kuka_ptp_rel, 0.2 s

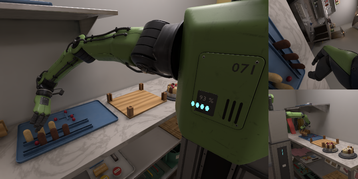R joints -51 91 50 73 7, 327 -623 940, 57 -7 -82, 11 99 0, 13, tips 15 27 124, 16 67 125, 6 44 75, -10 40 66. Torso joints 739. Base. Camera 352 47 1323, -63 -67 -39, -72 70 -3

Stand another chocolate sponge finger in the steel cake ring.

PTP_REL {A1 -0.36, A2 -0.57, A3 0.34, A4 -0.34, A5 -0.68}
GRIP(13.4)
